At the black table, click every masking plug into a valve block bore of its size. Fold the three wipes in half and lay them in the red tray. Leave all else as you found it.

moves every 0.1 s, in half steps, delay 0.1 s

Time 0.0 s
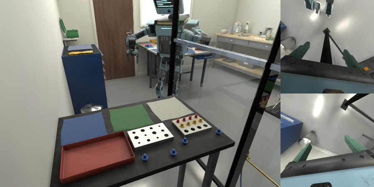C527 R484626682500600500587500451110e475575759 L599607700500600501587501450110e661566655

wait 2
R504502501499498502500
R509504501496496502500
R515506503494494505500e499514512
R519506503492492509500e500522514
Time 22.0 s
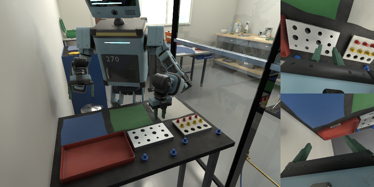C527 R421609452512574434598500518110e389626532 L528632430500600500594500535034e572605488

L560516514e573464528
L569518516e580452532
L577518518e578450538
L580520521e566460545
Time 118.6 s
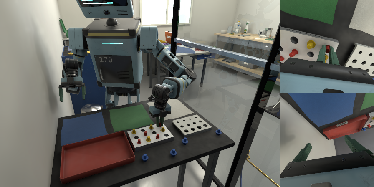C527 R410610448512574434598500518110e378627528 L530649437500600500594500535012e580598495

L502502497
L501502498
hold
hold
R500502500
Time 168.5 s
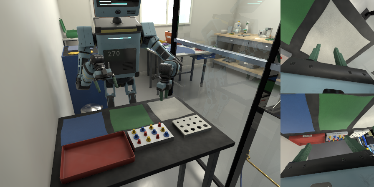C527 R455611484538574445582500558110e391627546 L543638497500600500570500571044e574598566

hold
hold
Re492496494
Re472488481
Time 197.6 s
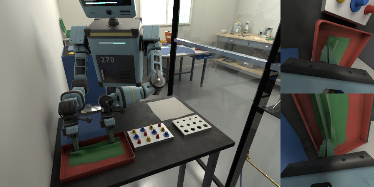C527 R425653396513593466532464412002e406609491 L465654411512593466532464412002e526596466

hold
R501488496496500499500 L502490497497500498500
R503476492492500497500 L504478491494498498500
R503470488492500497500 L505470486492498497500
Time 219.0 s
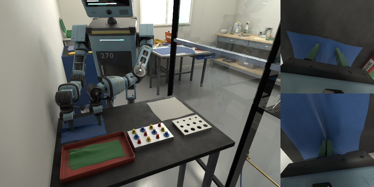C527 R402657442500600500535500406002e392610518 L438655457500600500534500406056e499594503

hold
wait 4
L498504499
hold
hold
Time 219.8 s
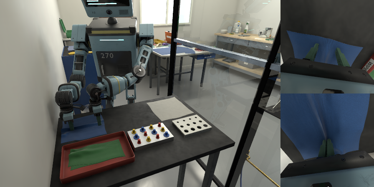C527 R402657442500600500535500406002e392610518 L437655457500600500534500406056e499594503

L501500498
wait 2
L500506500
L500510500502498501500
hold
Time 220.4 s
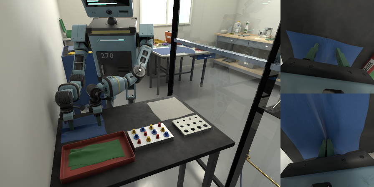C527 R402657442500600500535500406002e392610518 L437656457500600500535500406056e498594503

L500504500
hold
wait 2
L500504500
L500506500
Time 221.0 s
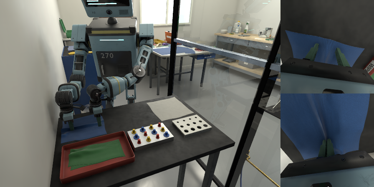C527 R402657442500600500535500406002e392610518 L437657457500600500535500406056e498594503

L500508500
L500510500
hold
hold
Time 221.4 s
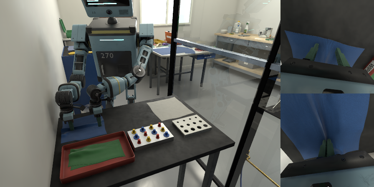C527 R402657442500600499535499406002e392610518 L437657457500600500535500406056e498594503

L500508500
L500508500503500499494
hold
hold
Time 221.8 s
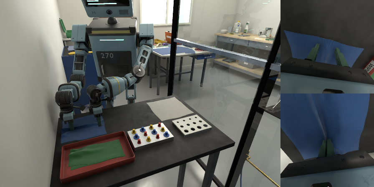C527 R402657442500600499535500406002e392610518 L437657456501600500535500406050e498594503

L499506502
L499506502502500501495
hold
L499508502502502501495
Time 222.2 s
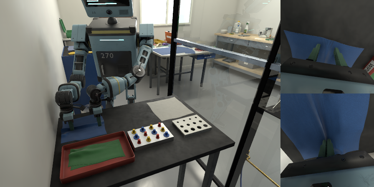C527 R402657442500600499535500406002e392610518 L437657456501600500535499407046e498594503

hold
L499508504502500501494
hold
L501506503503500499495
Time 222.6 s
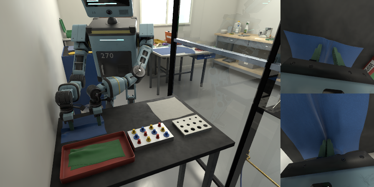C527 R402657442500600499535500406002e392610518 L437657456500600499535499406035e498594503

L499508502
L499508502502500501495
hold
L501508503502500501494
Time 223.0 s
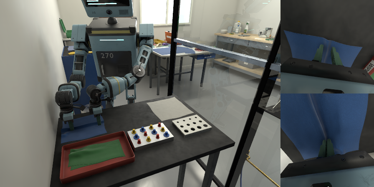C527 R402657442500600499535500406002e392610518 L437657456500600499535499406026e498594503

L499508504503500499500
L499508504503500499495
hold
L501508503502500501495
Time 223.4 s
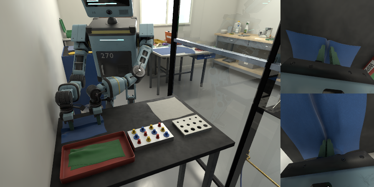C527 R402657442500600499535500406002e392610518 L437657456500600500535500406016e498594503

hold
L501508503503500499497
hold
L499508502502500501497
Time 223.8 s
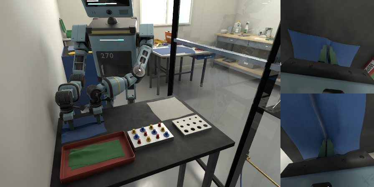C527 R402657442500600499535500406002e392610518 L437657456500600500535500406007e498594503

hold
L502508501500500500497
hold
hold
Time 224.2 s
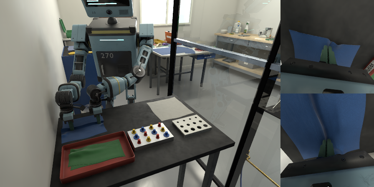C527 R402657442500600499535500406002e392610518 L437657457500600500535500406002e498594503

L501508498503500499504
hold
hold
hold
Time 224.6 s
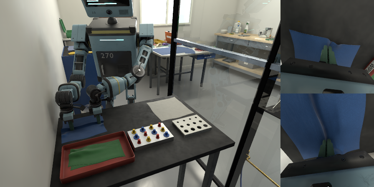C527 R402657442500600499535499406002e392610518 L437657457500600501535501406002e498594503

hold
R499500502500500500500 L503502499497500501500
R499492502497500498500 L503494499494500498500
R499480502493500496500 L501482498492500497500
R500470500492500497500 L498470499491500496500
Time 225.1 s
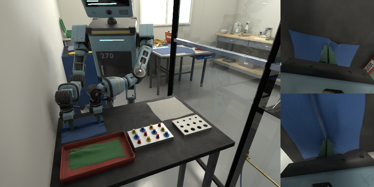C527 R402656442501600498535498406002e392611519 L437656457501600498535498406002e499595503

R500466500491502496500 L500468500489500495500
R500464500489502495500 L503466499486500495500
R500462500485500494500 L503462499485500494500
R503460499482500495500 L503458499481500492500
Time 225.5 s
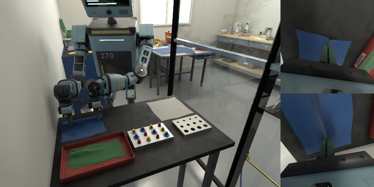C527 R402647442504599490534489407002e391613521 L437649456504599488535488407002e501594502

R503458499480500494500 L503456499480500491500
R504454498478500493500 L504454501478500493500
R506454499480500494500 L507454500480500494500
R509454501480500494500 L510454500481500492500
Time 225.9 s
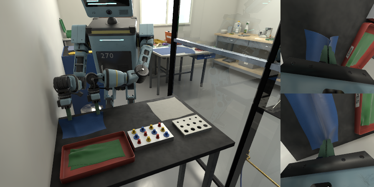C527 R403638442509596474533473410002e391616525 L438639457509596473533472410002e504592500

R513456502481500492500 L514456500481500492500
R519458501483500493500 L518458502483500493500
R522458500485500494500 L521458502485500494500
R523460501485500494500 L523458501486500493500
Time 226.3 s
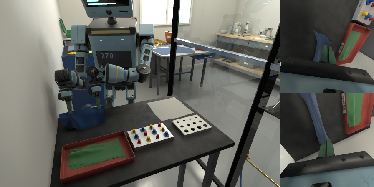C527 R406628442514591462531459414002e392618528 L441629457514591461532459415002e507590499

R529464500486500495500 L529462503486500493500
R534466499488500497500 L533466501487500494500
R537468499489500498500 L536468500491498496500e533486491
R534470499491500496500 L536470500491498496500e533484491
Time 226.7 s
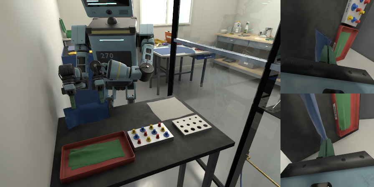C527 R413620442517587453530450419002e396619529 L448621457518586452530449419002e512588497

R532474500491500496500 L534474499491500496500e532478488
R530478499491500496500 L530476499492500497500e532470485
R526478498492500497500 L527476499492500497500e527468485
R522482500494500498500 L522482500e521476490
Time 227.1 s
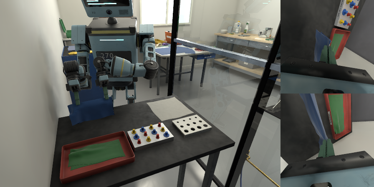C527 R420614442520583447528444422002e400619529 L455615457519582446529443423002e519583494

R513490499 L513492502497500498500e512488496
hold
hold
R499502502
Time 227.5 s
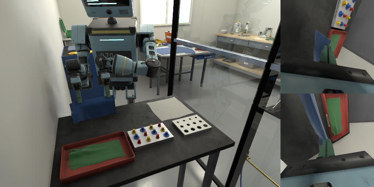C527 R422612442520582446528442423002e401618529 L457613457520581445528441424002e522579493

hold
B503501499
B513505495
B528510489
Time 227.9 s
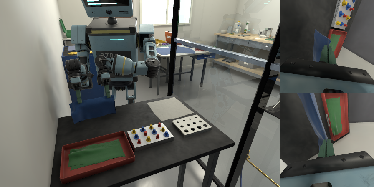C527 R422611442520581446528442423002e401618529 L457613457520581444528441424002e522579492

B542514484
B549517482
B549517482
B543515484
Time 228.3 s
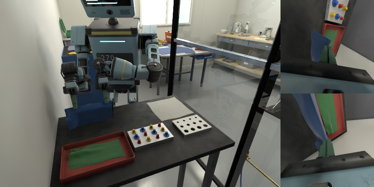C527 R421612424518582445524442422002e404618515 L457613438518581444524441423002e523579474

B531511488
B515505494
hold
hold
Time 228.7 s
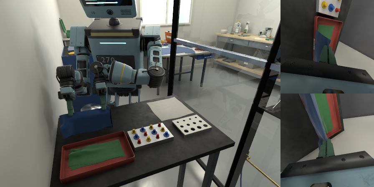C527 R420612413516582445522443421002e406618503 L456613426516581444522442422002e524580457

hold
hold
L502502494
hold
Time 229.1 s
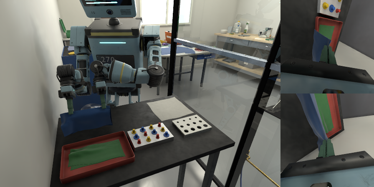C527 R420612415516582444522442421002e406618503 L456613427516581443522441422002e524580458

hold
hold
hold
hold
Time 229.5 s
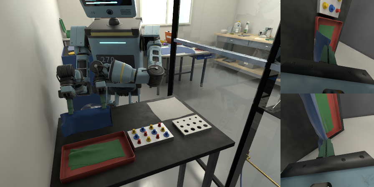C527 R420612415516582444522442421002e406618503 L456613427516581443522441422002e524579458

hold
hold
hold
hold
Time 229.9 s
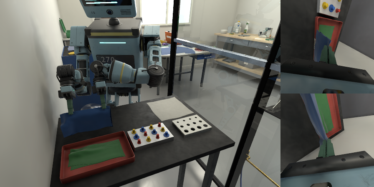C527 R420612415516582444522442421002e406618503 L456613427516581443522441422002e524579458

hold
hold
hold
hold
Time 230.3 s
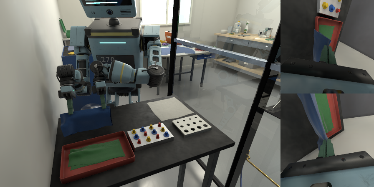C527 R420612415516582444522442421002e406618503 L456613427516581443522441422002e524579458

hold
hold
hold
hold
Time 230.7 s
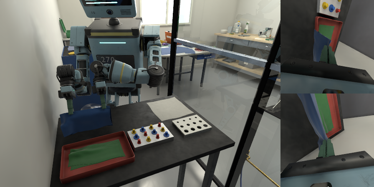C527 R420612415516582444522442421002e406618503 L456613427516581443522441422002e524579458

hold
hold
hold
hold
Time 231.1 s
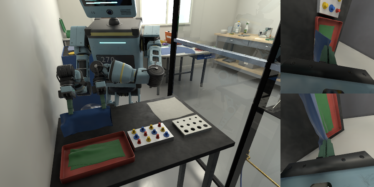C527 R420612415516582444522442421002e406618503 L456613427516581443522441422002e524579458

hold
hold
hold
hold
